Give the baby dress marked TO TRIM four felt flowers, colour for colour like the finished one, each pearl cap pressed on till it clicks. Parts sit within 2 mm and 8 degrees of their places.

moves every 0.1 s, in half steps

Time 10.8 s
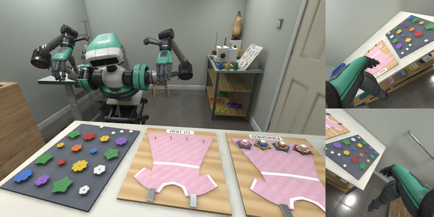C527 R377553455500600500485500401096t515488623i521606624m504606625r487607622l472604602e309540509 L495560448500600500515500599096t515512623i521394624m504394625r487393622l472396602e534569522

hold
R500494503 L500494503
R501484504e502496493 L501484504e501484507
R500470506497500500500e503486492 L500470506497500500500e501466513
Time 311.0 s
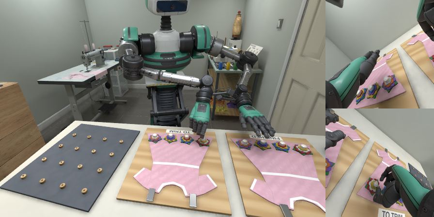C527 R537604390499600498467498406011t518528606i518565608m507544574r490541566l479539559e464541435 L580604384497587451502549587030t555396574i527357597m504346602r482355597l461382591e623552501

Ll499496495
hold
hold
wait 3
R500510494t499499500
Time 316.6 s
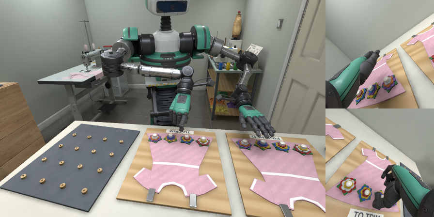C527 R517594390500600498467498406028t515517607i516577608m507544574r490540566l478539559e442536432 L580604384497587451502549587030t555396574i527357597m504346602r482355597l461379588e623552501

R380484506e386492519
R381486507 L497498500
R381484504 L483496497
R382484506 L463494493
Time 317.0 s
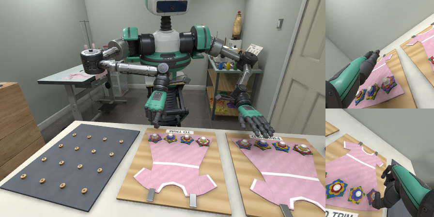C527 R490590391500600498467498406028t516517607i516577608m507544574r490540566l478539559e419534438 L578603383497587451502549587030t555396574i527357597m504346602r482355597l461379588e622552500

R382484506 L435490489
R382484506 L416488486
R381484504 L402486482e465530451
R382484506 L399486482e459530448
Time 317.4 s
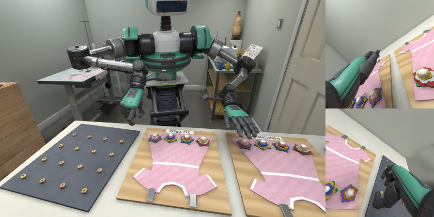C527 R466587393500600498467498406028t516517607i516577608m507544574r490540566l478539559e399531450 L561601380497587451501549587030t555396574i527357597m504346602r482355597l461379588e617558493

R382484506 L397494486l500501500e452534449
R382484506499500501500 L397510492e446540454
R382484506 L400526498e443542460
R384482507 L404536499l499496495e439544467
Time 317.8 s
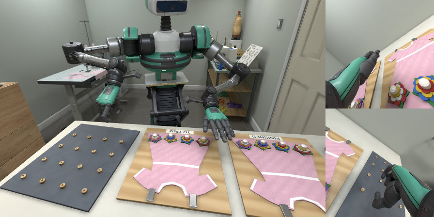C527 R442584394499600498467498406028t516517607i516577608m507544574r490540566l478539559e384528469 L541603379497587451502549587030t555396574i527357597m504346602r482355597l461382591e607565484

R384482504 L407544502e436542472
R389484505 L414544504l499496495e437538477
R409488505 L432536506
R435490503 L452526504
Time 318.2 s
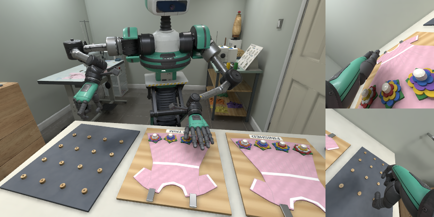C527 R423581395500600498467498406028t516517607i516577608m507544574r490540566l478539559e377525486 L526611380497587451502549587030t555396574i527357597m504346602r483355597l461380588e595573479

R466494502 L476512501
R489498500
hold
hold
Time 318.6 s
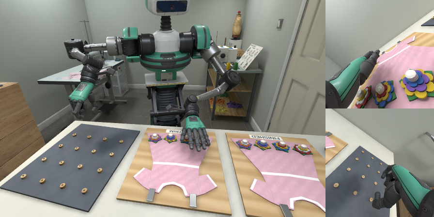C527 R419581396499600498467498406028t516517607i516577608m507544574r490540566l478539559e376525489 L523612380497587451502549587030t555396574i527357597m504346602r482355597l461380588e592574478

hold
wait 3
L484500504
L463502507
L433504510
